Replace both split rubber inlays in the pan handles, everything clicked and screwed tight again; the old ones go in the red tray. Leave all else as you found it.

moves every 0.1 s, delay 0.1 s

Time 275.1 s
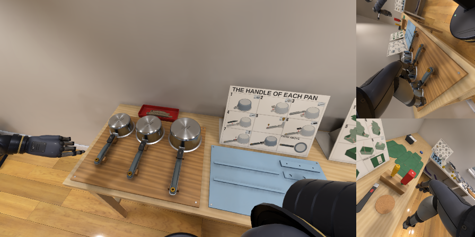C546 R693597269499600500599501486096t515489623i521604625m503604625r488605622l472603603e619587220 L393633330516582556402506519052t515499624i515408625m506457575r490460566l479461559e377590236 E477546

done
